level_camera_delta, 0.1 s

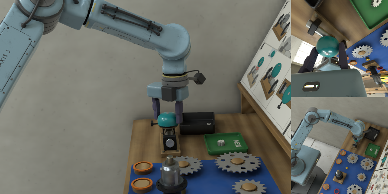R 54 358 960, -1 100 0, 81 1 -58, 56. Camera 440, -2 29 96, 100 8 0

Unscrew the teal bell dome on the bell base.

R504500514501441500490
